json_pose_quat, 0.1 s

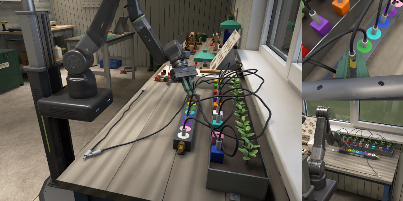R 618 -61 932, 45 -55 -71, -77 -64 0, 11. Base. Camera 678 -957 1278, -24 89 -39, 97 25 -1
{"arm": {"position": [0.618, -0.061, 0.932], "rotation": [0.164, 0.836, -0.392, 0.347], "gripper": 0.011}, "base": [0.000, 0.000, 0.000]}

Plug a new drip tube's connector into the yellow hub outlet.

{"arm": {"position": [0.617, -0.060, 0.930], "rotation": [0.163, 0.836, -0.392, 0.346], "gripper": 0.000}}
